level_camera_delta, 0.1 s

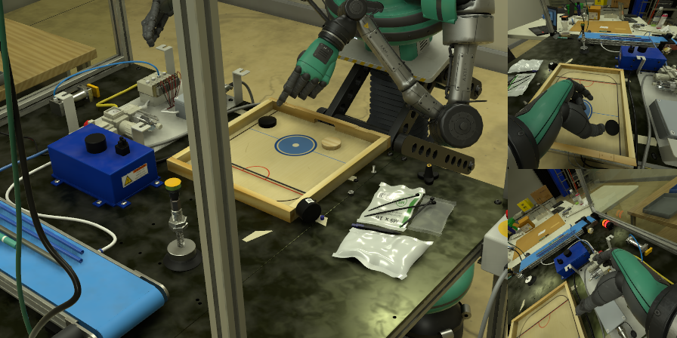R -211 672 1672, 14 56 -81, -99 14 -8, 96, tips 15 -12 123, 21 106 124, 4 106 125, -13 107 122, -28 104 102. L 18 786 1569, -57 81 13, 24 1 97, 38, tips 15 -11 125, 15 -83 125, 6 -44 74, -10 -40 66, -22 -39 59. Camera 1672, -3 53 85, 100 6 0

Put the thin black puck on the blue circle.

R500500500500500500500 L490523527500502497499t500500500i501500500m500500500r500500499l500500500
